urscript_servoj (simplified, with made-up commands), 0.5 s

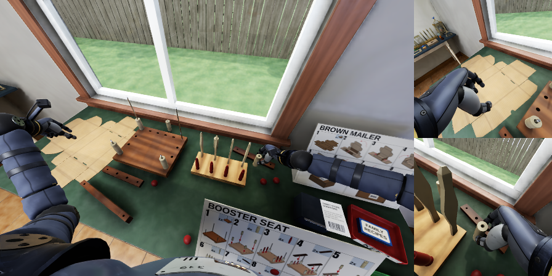R joints 68 58 -101 102 34 -27 83, 544 -202 79, 2 38 -93, 100 3 3, 11, tips 15 28 124, 15 64 125, 6 44 65, -10 40 58, -21 40 53. L joints 17 37 42 91 25 -86 23, 476 652 230, 31 -18 -93, -56 -83 -2, 25, tips 15 -19 124, 16 -75 125, 6 -43 74, -10 -40 66, -22 -39 60. Torso joints 728. Base. Head 7 48. Camera 128 9 677, 66 8 -75, 12 -99 0
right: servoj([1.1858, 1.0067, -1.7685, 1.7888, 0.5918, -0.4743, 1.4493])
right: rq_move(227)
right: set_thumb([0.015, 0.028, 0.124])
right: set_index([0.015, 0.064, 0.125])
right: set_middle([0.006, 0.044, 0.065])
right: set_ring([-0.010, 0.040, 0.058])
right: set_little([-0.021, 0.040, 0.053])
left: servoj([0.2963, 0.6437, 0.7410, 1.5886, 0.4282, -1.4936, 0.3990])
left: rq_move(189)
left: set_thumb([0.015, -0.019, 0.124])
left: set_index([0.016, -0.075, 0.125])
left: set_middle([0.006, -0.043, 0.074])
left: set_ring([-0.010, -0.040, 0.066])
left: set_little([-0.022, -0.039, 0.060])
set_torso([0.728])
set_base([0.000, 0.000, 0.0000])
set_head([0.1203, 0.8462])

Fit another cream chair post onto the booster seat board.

right: servoj([1.4689, 1.0766, -1.7758, 1.9526, 0.9354, -0.6469, 1.2615])
right: rq_move(255)
right: set_thumb([0.017, 0.047, 0.118])
right: set_index([0.018, 0.047, 0.119])
right: set_middle([0.006, 0.045, 0.063])
right: set_ring([-0.010, 0.042, 0.056])
right: set_little([-0.021, 0.041, 0.051])
left: servoj([0.2985, 0.6457, 0.7399, 1.5869, 0.4283, -1.4956, 0.3993])
left: rq_move(188)
left: set_middle([0.006, -0.044, 0.074])
left: set_little([-0.021, -0.039, 0.059])
set_torso([0.727])
set_base([0.000, 0.000, -0.0001])
set_head([0.1213, 0.8459])
